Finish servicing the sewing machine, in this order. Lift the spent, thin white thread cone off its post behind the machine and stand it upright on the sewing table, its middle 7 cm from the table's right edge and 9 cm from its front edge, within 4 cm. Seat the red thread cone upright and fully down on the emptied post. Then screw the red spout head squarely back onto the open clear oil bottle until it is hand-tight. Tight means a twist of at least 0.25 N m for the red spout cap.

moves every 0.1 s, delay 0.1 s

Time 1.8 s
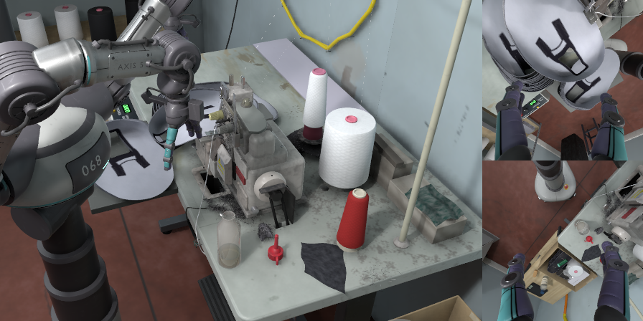C537 R476630431500600500539500592083t500450596i508549597m492549597e429582401 L460644551500600500460500408083t500550596i508451597m492451597e468585498

hold
R499502500500498499500 L505498500500498498500
R498506499500496498500 L513495500499496496500
R497512498500492495500 L525491499499492492500
R497519497500488493500 L539486499498487488500
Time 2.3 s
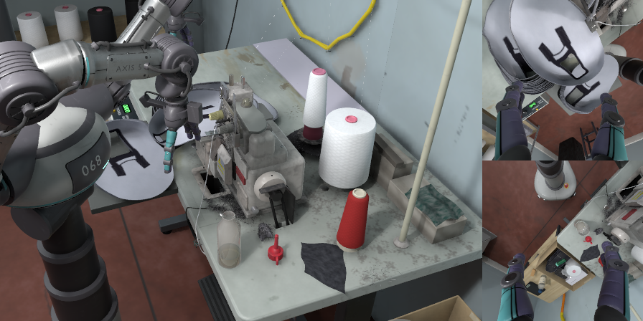C537 R475632431502600500536499593083t500450596i508549597m492549597e429582400 L464643551504600499464501407083t500550596i508451597m492451597e468585498

R496523497500486491500 L550484499498483485500
R495525497500484490500 L556485499497481483500e507505495
R494526497500483490500 L559489499497480482500e509507495
R494527496500483490500 L560494498497479481500e510508495
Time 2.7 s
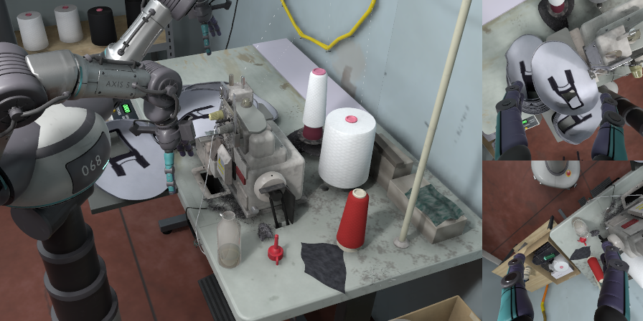C537 R473643430517598502511496599083t500450596i508549597m492549597e426580396 L490636550530596501493503400083t500550596i508451597m492451597e471587495

R495527496500484490500 L561502498499479481500t500498500i500501500m500501500e512510493
R495526496500484490500 L561509498502480481500t500491503i500507502m500507502e515514490
R495526497500483490500 L559517498504481482500t500499500i500502500m500502500e518519488
R495526496500483490500 L557523498505481484500t500497500i500504500m500504500e520523488
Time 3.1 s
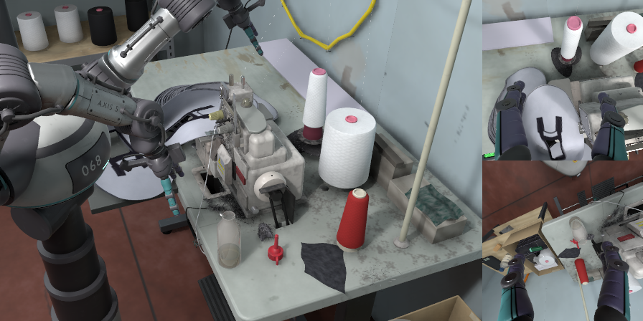C537 R471655428531595508485496599083t500450596i508549597m492549597e425580396 L516640550552584514523502403079t500545598i508455598m492455598e477593491

R495526496500484490500 L552527498505482485500t500499498i500503499m500503499e519525490
R495525497500485491500 L547529498505484486500t500497499e518528492
R495520498501487493500 L536525499504487489500t500497499i500504499m500504499e515526495
R496514499501491495500 L525518500502491492500t500497501i500502501m500502501
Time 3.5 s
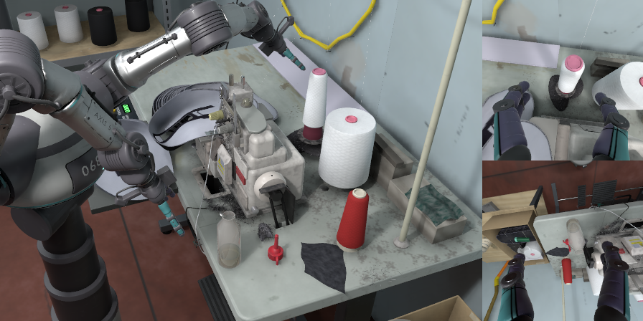C537 R470665427540590517464499593083t500450596i508549597m492549597e425580409 L536651549562571533546501411074t500543596i508458597m492458597e485604488

R498507499500495497500 L514510499501495495500t500485502i500512502m500512502
Lt500499500i500501500m500501500
Lt500493500i500506500m500506500
R500500500 L500499500t500486499i500512499m500512499
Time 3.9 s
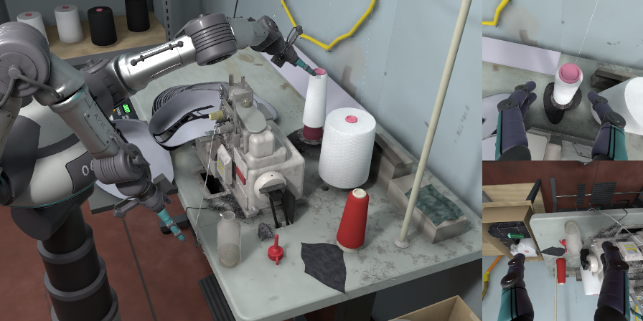C537 R469667427541589518459500591083t500450596i508549597m492549597e424580415 L540654549563568536550500413062t500537597i508464598m492464598e486607488

Lt500504499i500496499m500496499
Lt500507499i500495499m500495499
L501502499t500511499i500490499m500490499
L504505496501501500500t500504499i500498499m500498499
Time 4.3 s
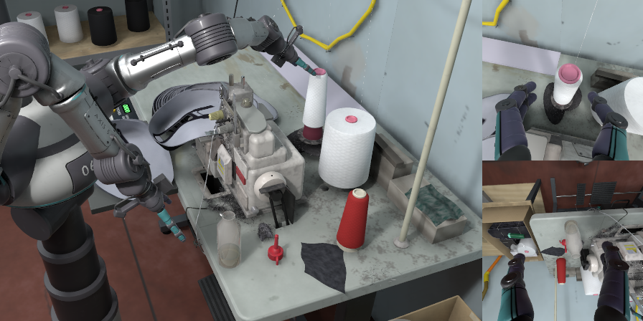C537 R469667427541589518459500591083t500450596i508549597m492549597e424581415 L540654549563568536550500413064t500538597i508463597m492463597e486607488

L508510498t500499500
L512514503t500497500i500501500m500501500
L515516507t500496500i500503500m500503500
L516516509t500496500
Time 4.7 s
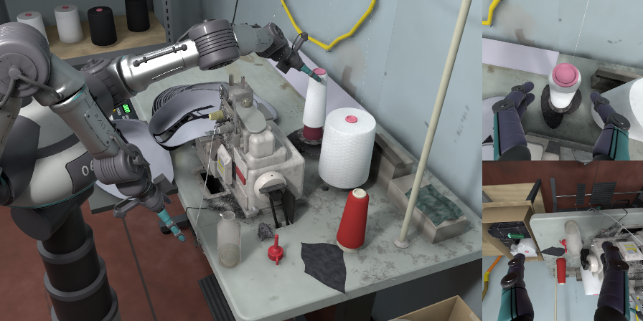C537 R469667427541589518459500591083t500450596i508549597m492549597e424581415 L545660550564568536549501413062t500537596i508463597m492463597e488612491

L513514508t500491500i500507501m500507501
L510511506t500499500i500503500m500503500
L506507503
Lt500494500i500507500m500507500
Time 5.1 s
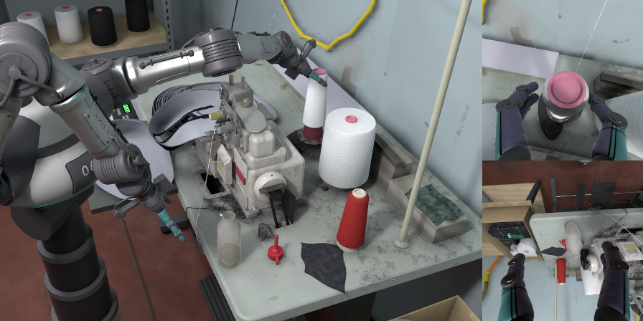C537 R469667427541589518459500591083t500450596i508549597m492549597e424581415 L550665553564568536549501413054t500533596i508468597m492468597e489619495

Lt500502500i500500499m500500499
L500499500t500499500i500502500m500502500
Lt500493499i500507499m500507499
Lt500483498i500514499m500514499
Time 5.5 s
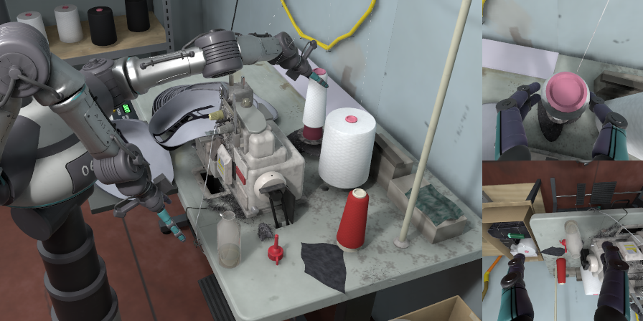C537 R469667427541589518459500591083t500450596i508549597m492549597e424581415 L550665553564568536549500413048t500531596i508471597m492471597e489619496

Lt500478495i500518497m500518497
Lt500480495i500515497m500517497
Lt500477493i500517496m500519496
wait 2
L500492500499500501500t500478494m500520496
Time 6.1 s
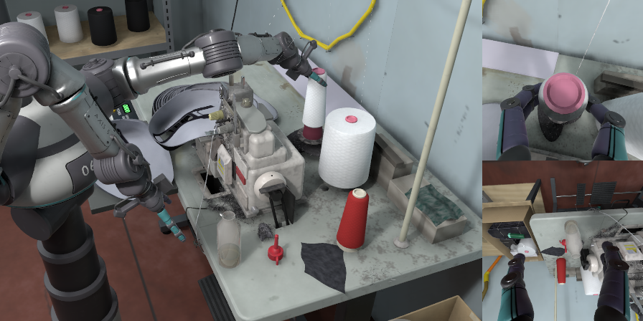C537 R469667427541589518459500591083t500450596i508549597m492549597e424581415 L550665553564568536549501413040t500526596i508476596m492474596e489619496

L500482500499500502500
L500470500498499503500
L500461499497500504500
L499455497497502504500e496487502
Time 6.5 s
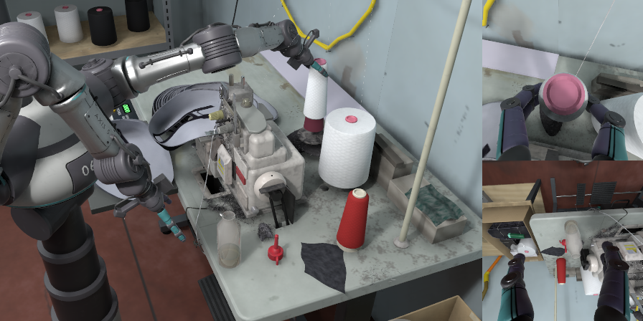C537 R469667427541589518459500591083t500450596i508549597m492549597e424581415 L550653552560572534549500413040t500526596i508476596m492474597e488614496

L498453493498504503500e495484500
L496450486499508502500
L494447480500512501500
L492448472500514500500
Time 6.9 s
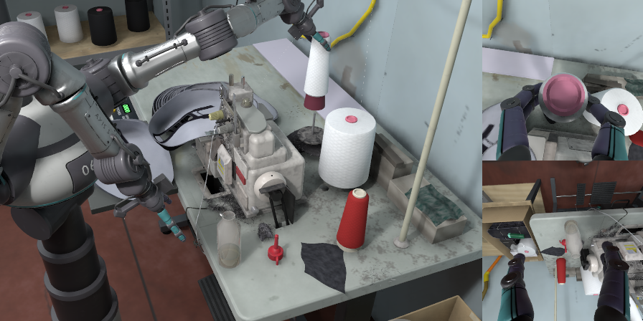C537 R469667427541589518459500591083t500450596i508549597m492549597e424580415 L549632547561575526539500408040t500526596i508476596m492474597e485605495

L492454464500516500500
L491465456500519500500
L490476449500522500500e485479471
L490488444500523500500e486484467
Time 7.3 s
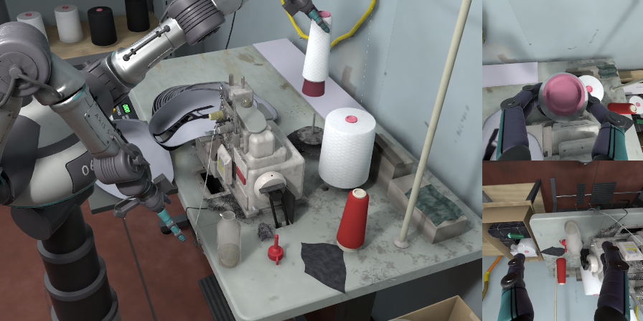C537 R469667427541589518459500591083t500450596i508549597m492549597e424580415 L545617529566574508513500401040t500526596i508476596m492474597e478594485

L490497442500522500500e485488467
L489502442500522500500e484490468
L488503443500521500500e484492470
L487505443500521500500e483494472
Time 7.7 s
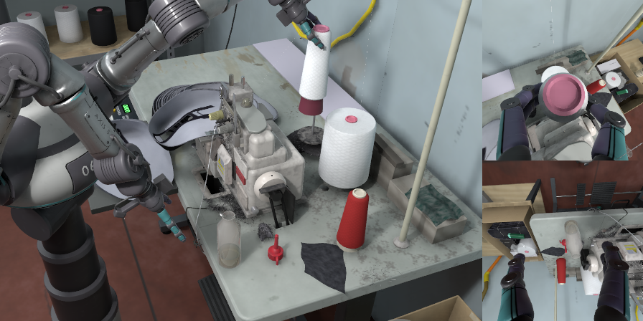C537 R469667427541589518459500591083t500450596i508549597m492549597e424581415 L541617506566574490484500401040t500526596i508476596m492474597e473590475

L486507443500521500500e483496473
L484507444500519500500e482499473
L483508445500516500500e479497475
L481510445499515501500e474491483
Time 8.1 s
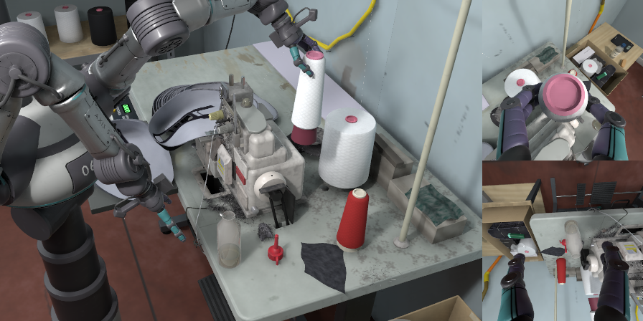C537 R469667427541589518459500591083t500450596i508549597m492549597e424581415 L534620479560574470454501411040t500526596i508476596m492474597e463588460

L480512446499515501500e471487492
L479513447500515500500e472487498
L479513447500515500500e476487502
L479513447500516500500e481488506
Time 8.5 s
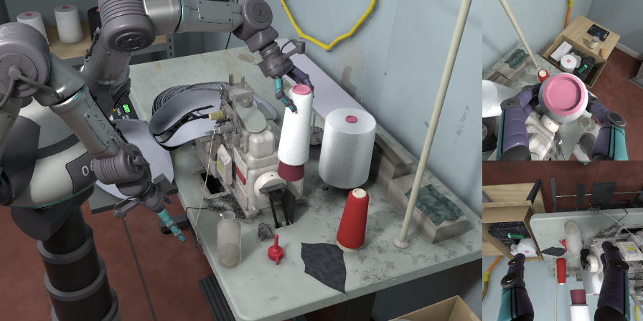C537 R469667427541589518459500591083t500450596i508549597m492549597e424581415 L526626455551574457436500423040t500526596i508476596m492474597e452583458

L479515448500516500500e488490510
L480523451500517500500e499492515
L482532457500517500500e514495520
L487543468500516501500e528502520
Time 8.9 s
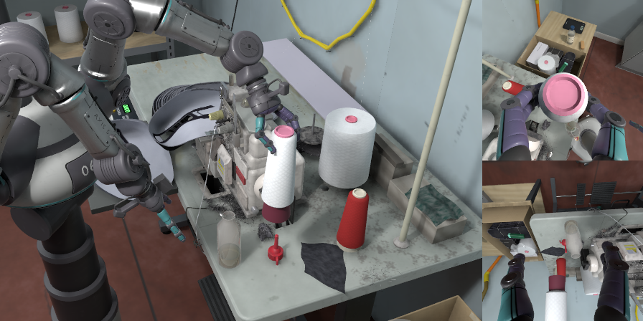C537 R469667427541589518459500591083t500450596i508549597m492549597e424580415 L517636434540574446419501441040t500526596i508476596m492474597e451579463

L492551479499514501500e537512516
L496556489499512500500e542520514
L498556496500511500500e543526512
L499549500501509500500e536527508
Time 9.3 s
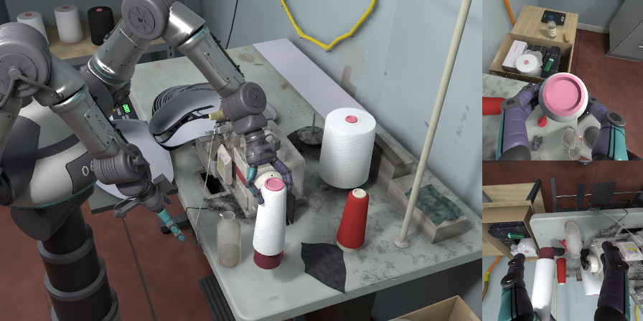C537 R469667427541589518459500591083t500450596i508549597m492549597e424581415 L515659428528574439410500457040t500526596i508476596m492474597e468587470

L500539501500507500500e527524504
L500527501500504500500
L499517501500502499500
L499512500500501499500
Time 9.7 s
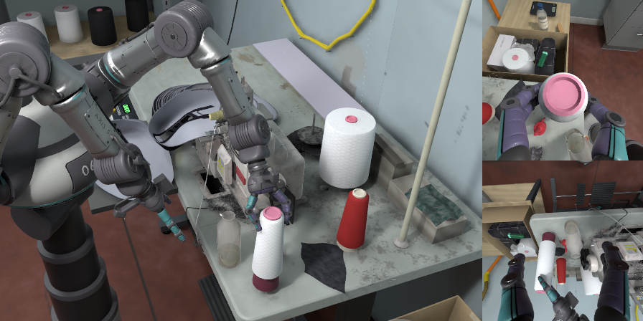C537 R469667427541589518459500591083t500450596i508549597m492549597e424580415 L515672429524574438407500464040t500526596i508476596m492474597e476595471

L500509500
L500505500
hold
hold
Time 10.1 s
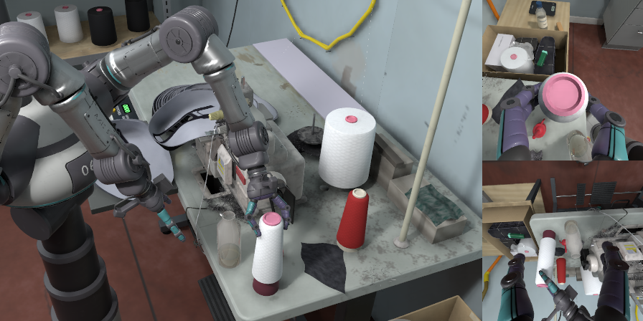C537 R469667427541589518459500591083t500450596i508549597m492549597e424580415 L515675429524574437407501464040t500526596i508476596m492474597e478596471

hold
L500500500
hold
hold
L500500500
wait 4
Lt500479495m500519495
L500501500500499500500t500490499i500508499m500510499
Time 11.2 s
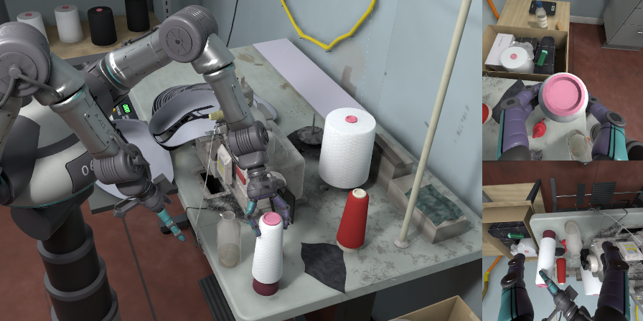C537 R469667427541589518459500591083t500450596i508549597m492549597e424580415 L515674429524574438407500464040t500526596i508476596m492474597e478596471

L500502500500498500500t500501500i500500501m500500501
L500502500500498501500i500499500m500499500
Li500499500m500499500
Lt500499500i500499500m500499500
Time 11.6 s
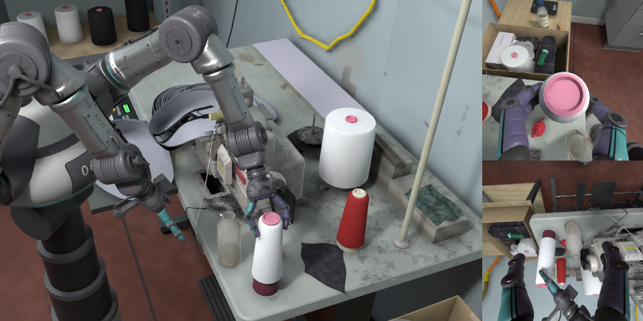C537 R469667427541589518459500591083t500450596i508549597m492549597e424580415 L515675429525574438407500462044t500529596i508475597m492473597e478596471

Lt500501500i500498500m500498500
Lt500505500i500494500m500495500
Lt500507500i500496500m500497500
L499496502t500503500i500496500m500497500
L497489506t500502500m500499500
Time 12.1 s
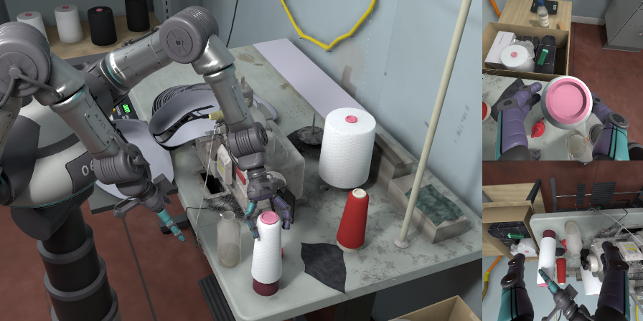C537 R469667427541589518459500591083t500450596i508549597m492549597e424580415 L515675429525574438407500462051t500533596i508471597m492469597e478597471

L495480514t500501500i500496500m500496500
L494471522t500503500i500497500m500497500
L504474527500494500500t500502500i500496500m500496500
L519486529500485500500t500505500i500494500m500494500
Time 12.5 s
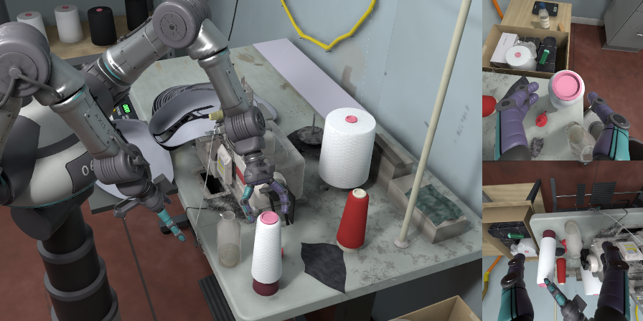C537 R469667427541589518459500591083t500450596i508549597m492549597e424580415 L513666436526574438408500461058t500536596i508467597m492466597e472588478

L534499530501479500500t500505500i500493500m500494500
L543507530501476500500e512511502
L547511530501474500500e515517498
L548512530500473500500
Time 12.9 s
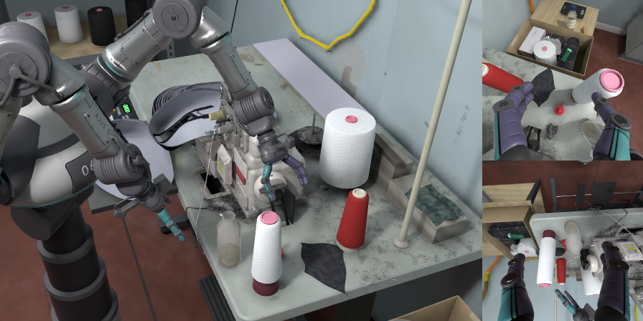C537 R469667427541589518459500591083t500450596i508549597m492549597e424580415 L529666449543575450424500435069t500540596i508460597m492460597e476592479

L545511528500474500500
L541510525501477500500
L533507520501482500500
L523505513500487500500
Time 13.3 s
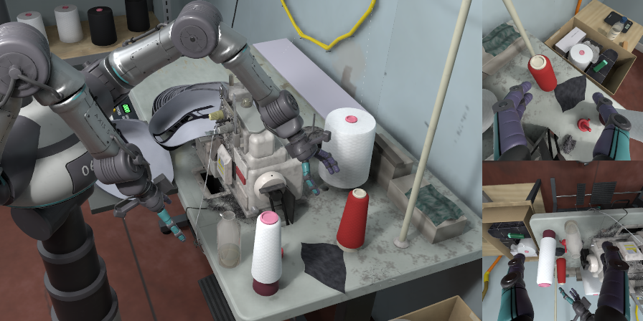C537 R469667427541589518460500591083t500450596i508549597m492549597e424581415 L547671461558576469452500412070t500541596i508460597m492460597e482601477

L513502507500493500500
hold
L501500501
hold
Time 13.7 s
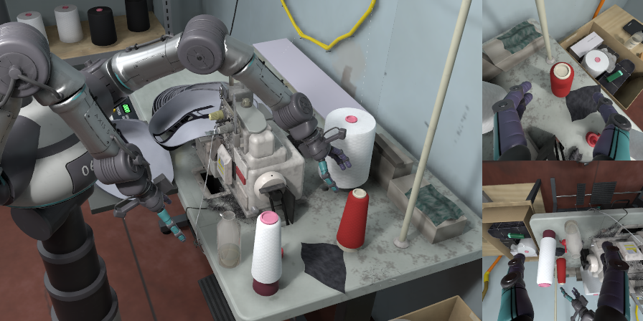C537 R469667427541589518459500591083t500450596i508549597m492549597e424581415 L552672464560576474460500408070t500541596i508460597m492460597e483604475

Lt500499500m500499500
L502503499i500501500
L506508497t500494501i500504501m500503501
L510513496500499500500t500499500i500501500m500500499
L513518495t500497500i500503500m500503500
